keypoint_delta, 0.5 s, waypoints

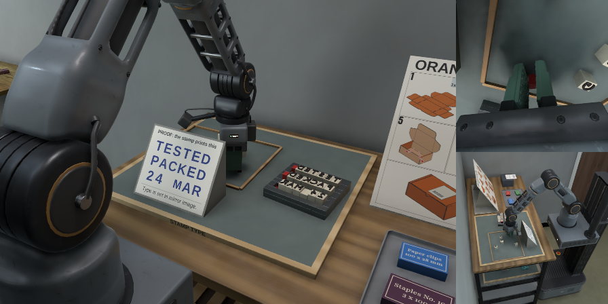R 9 434 758, 0 100 0, -6 0 100, 13. Base. Camera 469, 0 47 88, 100 0 0

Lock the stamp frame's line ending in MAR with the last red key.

R513464486496501506504501496 B500500500
